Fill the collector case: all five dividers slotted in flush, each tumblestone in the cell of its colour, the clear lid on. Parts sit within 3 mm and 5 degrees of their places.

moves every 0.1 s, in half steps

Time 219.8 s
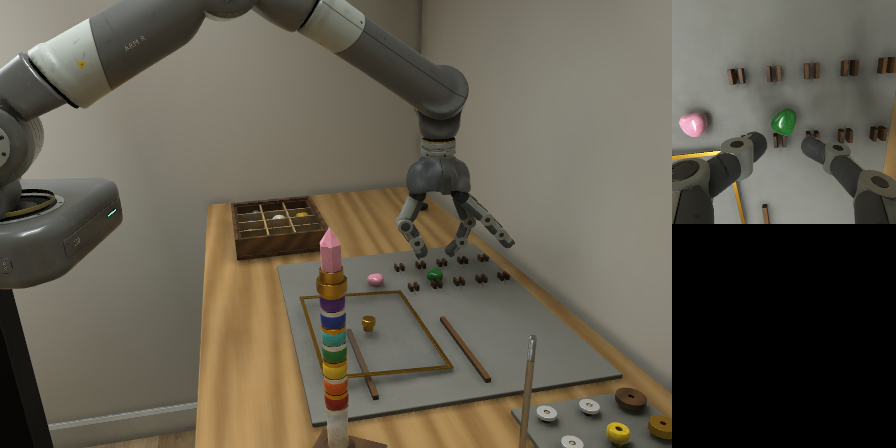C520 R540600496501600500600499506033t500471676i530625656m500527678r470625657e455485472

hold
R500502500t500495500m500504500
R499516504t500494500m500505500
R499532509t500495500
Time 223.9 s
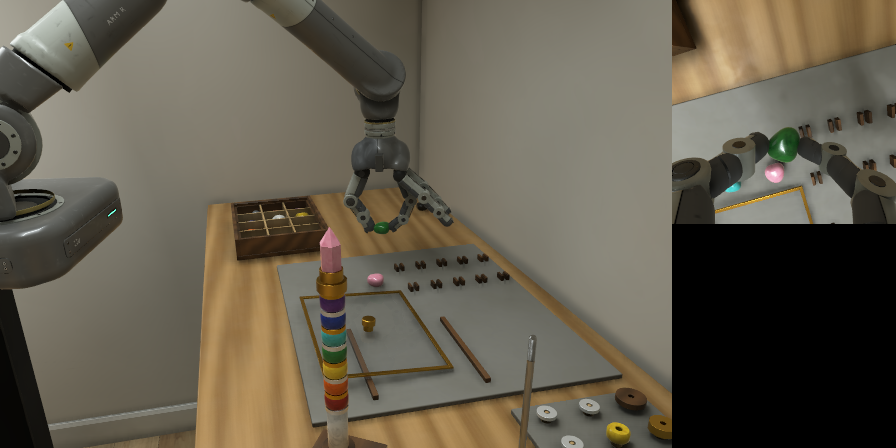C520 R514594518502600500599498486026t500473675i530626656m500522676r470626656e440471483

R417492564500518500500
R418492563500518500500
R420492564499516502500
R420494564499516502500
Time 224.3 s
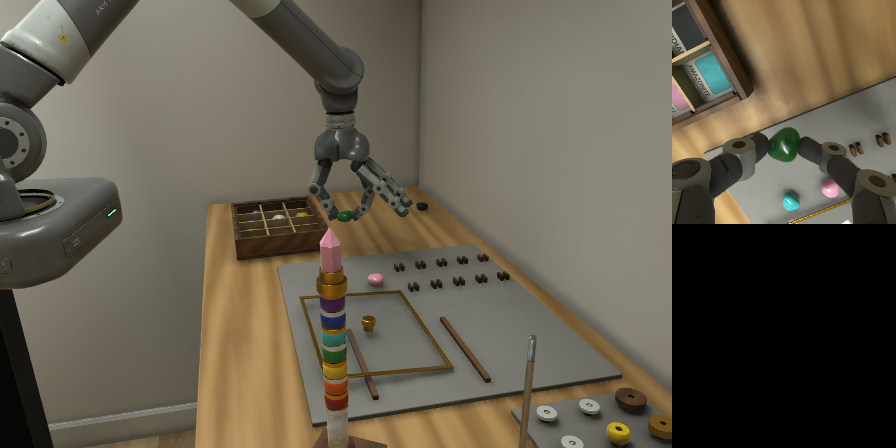C520 R495593533502600499596498472026t500473675i530626656m500522676r470626656e429465490

R419494565499518502500
R419492565500518500500
R417492564500518500500
R418494563502518501500
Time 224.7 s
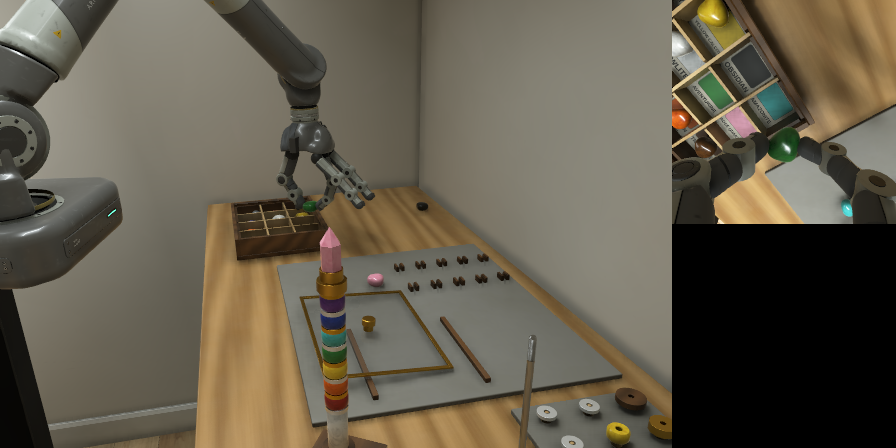C520 R477591547502600499591498459026t500473675i530626656m500522676r470626656e418462496

R420496564502518501500
R421506562499518502500e453504536
R426520558499516502500
R448540540500510500500
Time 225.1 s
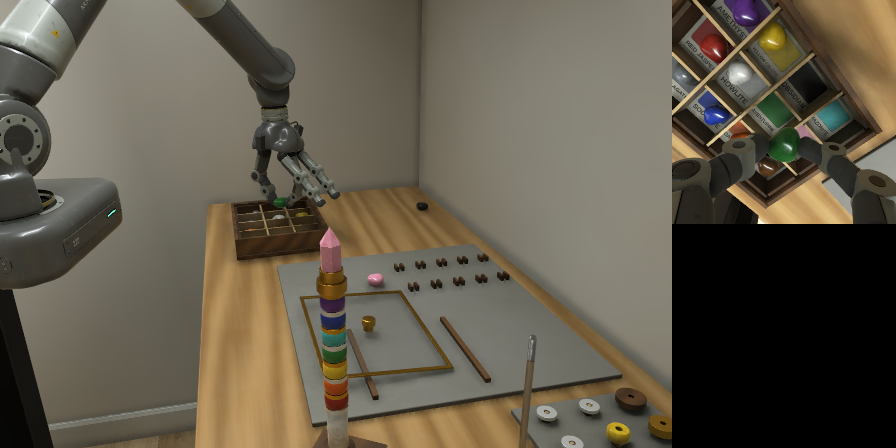C520 R460594561501600499585498447026t500473675i530626656m500522676r470626656e408462504

R475552519
R493548507502502501500
R499532502
R501516498
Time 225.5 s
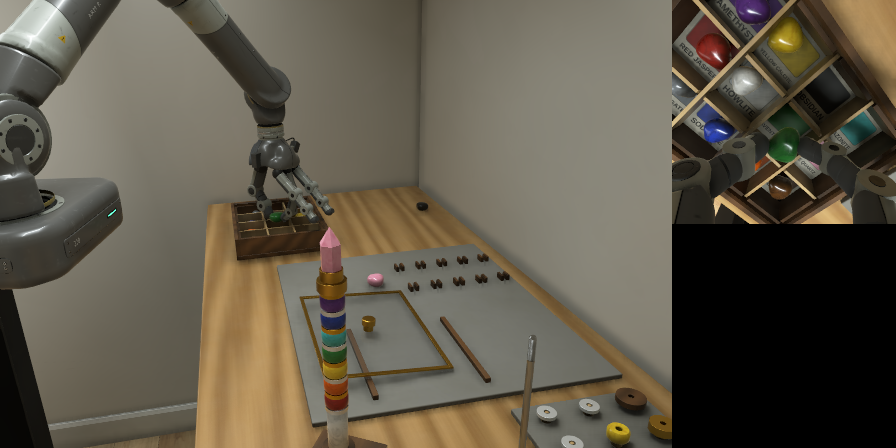C520 R458603562501600499584499446026t500473675i530626656m500522676r470626656e409467509

hold
hold
hold
Rt500500501m500497499
Rt500501500m500499500
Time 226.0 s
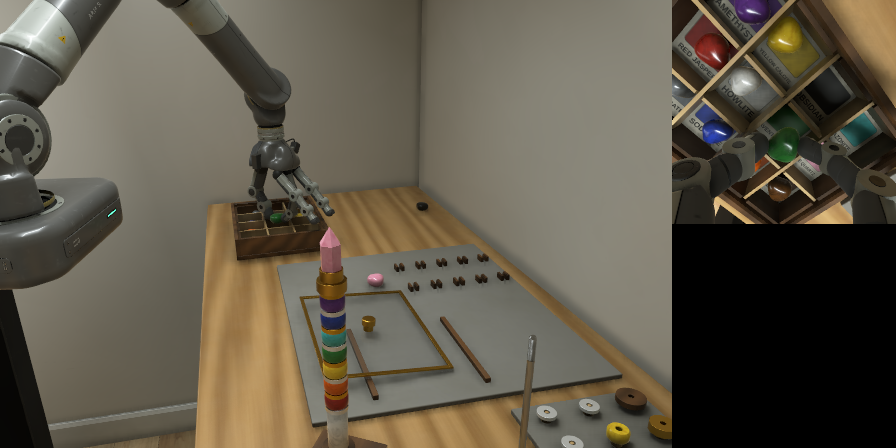C520 R458604562501600499584499446026t500473675i530626656m500522676r470626656e409467509

Rt500500499m500501500
Rt500501499
Rt500499500
Ri500499501m500502501r500499501
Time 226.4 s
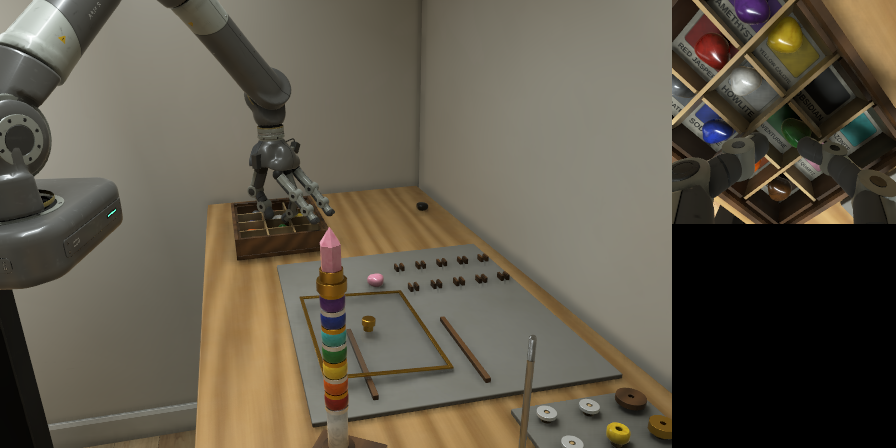C520 R458603562501600499584499446027t500473675i530626656m500523676r470626656e409467509

Rt500498501m500503502
hold
Rm500502501
hold
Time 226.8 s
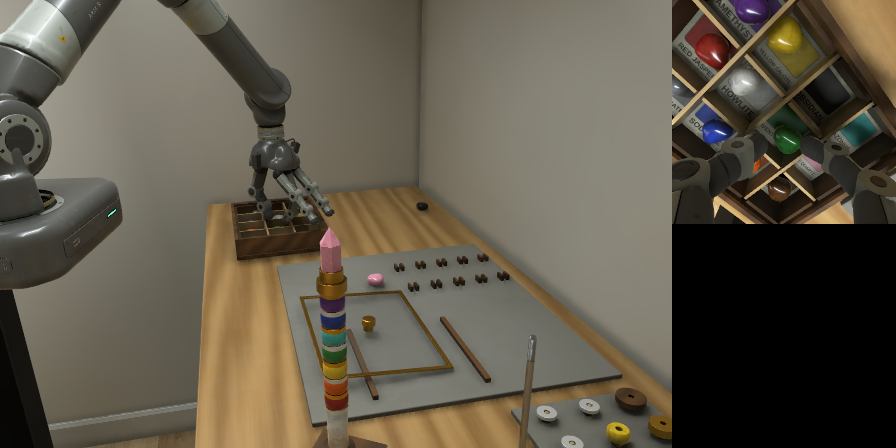C520 R458603562501600499584499446031t500472676i530625656m500526678r470625657e409467509

hold
hold
hold
hold
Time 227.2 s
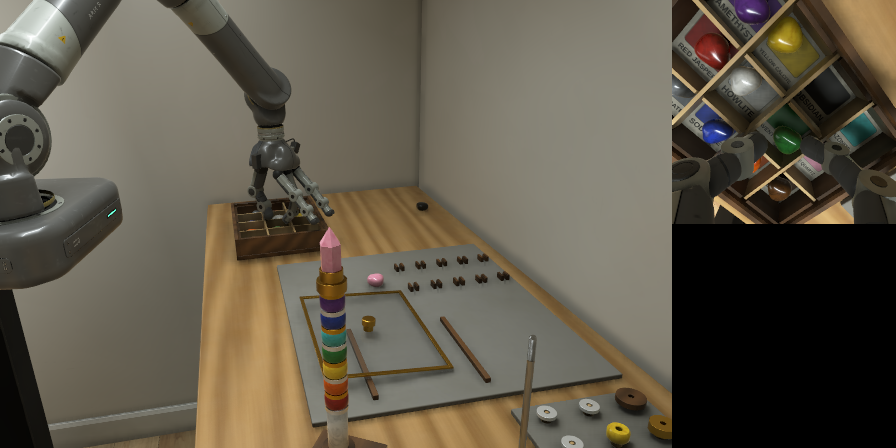C520 R458603562501600499584499446032t500471676i530625656m500526678r470625657e409467509

hold
hold
hold
hold
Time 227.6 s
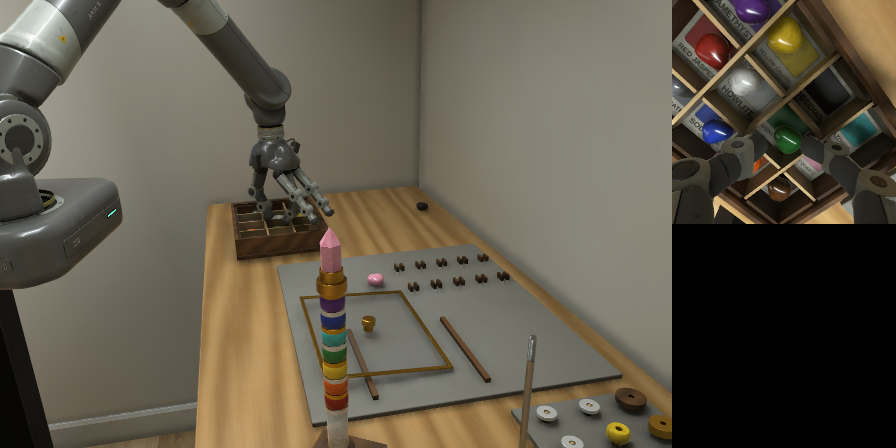C520 R458603562501600499584499446032t500471676i530625656m500526678r470625657e409467509

hold
R501474496500498500500
R504452488500494500500
R518450464500484500500
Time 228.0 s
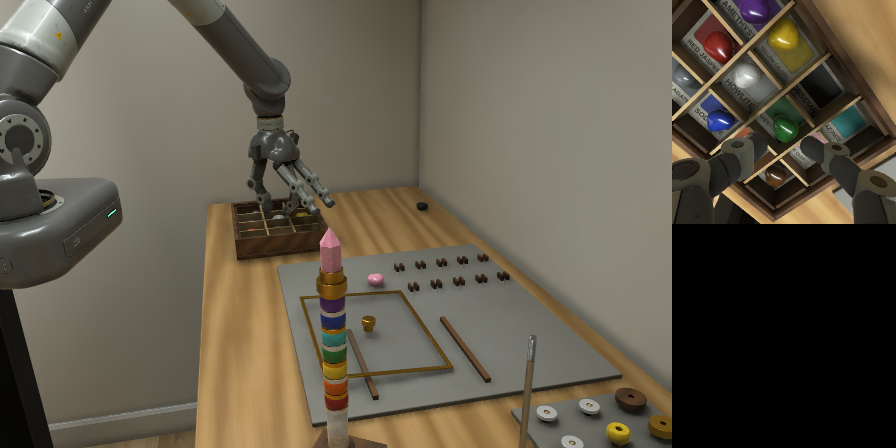C520 R459597560501600500586499449032t500471676i530625657m500526678r470625657e408464506

R530464438500472500500
R536482423500464500500
R536494420500464500500
R537500421500464500500
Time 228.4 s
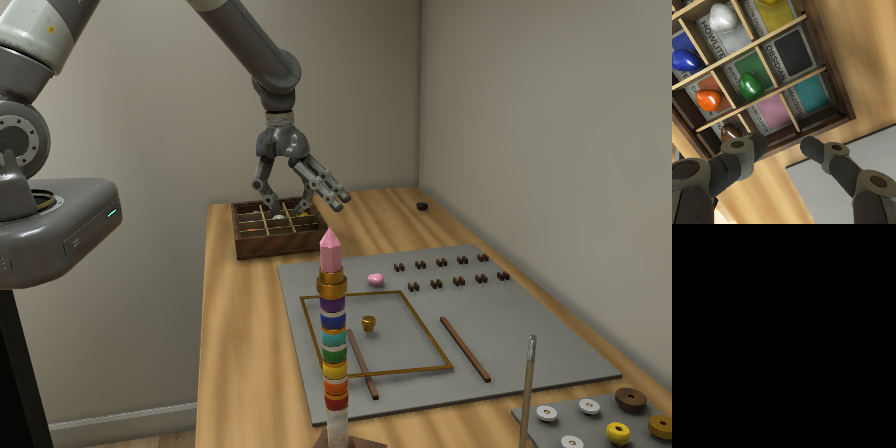C520 R467593543502600500597498474032t500471676i530625656m500526678r470625657e412458495

R536502423499464502500
R537502421497464501500
R537502421500464500500
R536502420500464500500
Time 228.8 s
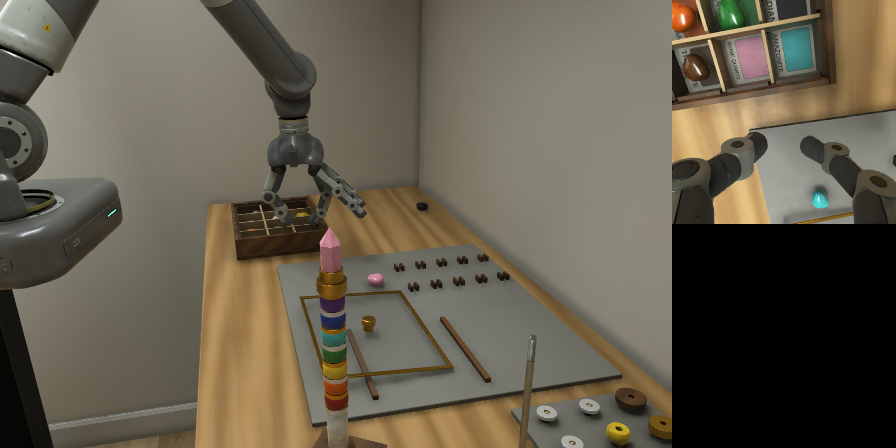C520 R475594525501600500600499502032t500471676i530625657m500526678r470625657e418455485

R537502421500464500500
R536502423500464500500
R536504423500464500500
R537504421498464499500
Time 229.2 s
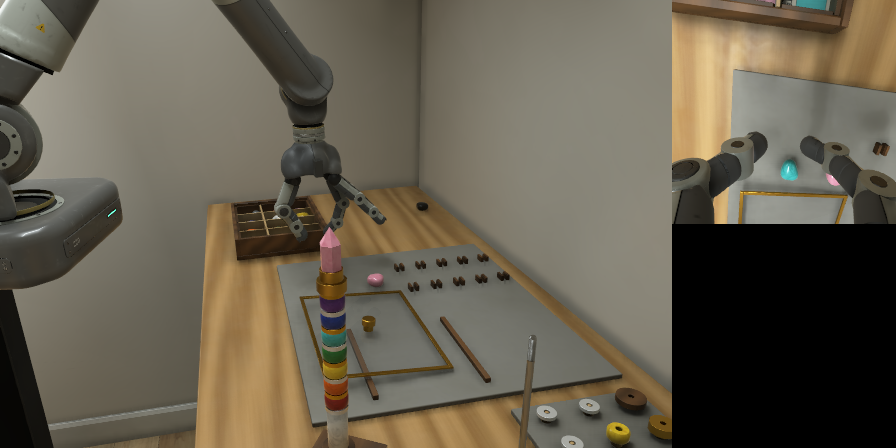C520 R483595508502600501595498531032t500471676i530625657m500526678r470625657e423454475

R537502421498464499500
R536506423500466500500
R532514429500468500500
R522524450500478500500
